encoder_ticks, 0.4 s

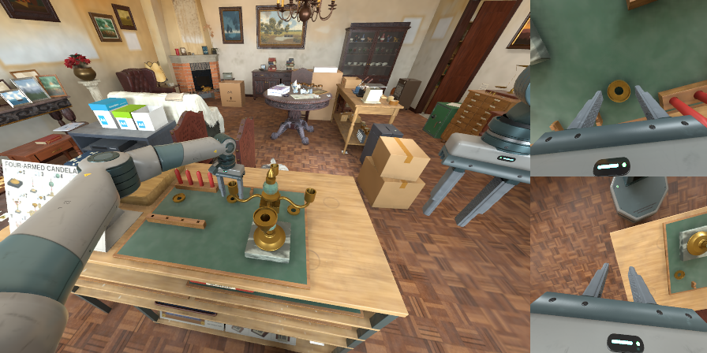R joints 140 69 -115 126 116 -98 84, 417 -378 1148, 0 0 -100, 49 87 0, 46. L joints 86 25 -94 70 -92 83 -149, 733 179 884, 0 -1 -100, 25 97 -1, 77. Torso joints 706. Base. Camera 142 2 1445, 80 3 -60, 4 -100 0
3637,2837,734,3482,3365,934,3001,46,3022,2337,977,2845,1005,2987,347,77,706,0,0,2048

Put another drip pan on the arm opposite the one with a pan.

3637,2837,734,3483,3365,934,3001,46,3007,2335,973,2840,996,2972,346,77,706,0,0,2048
